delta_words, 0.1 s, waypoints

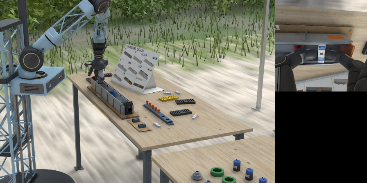R -271 859 2995, -3 99 11, -39 -12 91, 17, tips 0 -22 157, 30 123 158, 0 18 161, -30 126 155. Base. Camera 925, 0 30 96, 100 0 0

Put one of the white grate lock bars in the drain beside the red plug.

R right 20 up 40 near 20 cw 5 open 24t500490501i500501499m500513499r500500500 B500500499
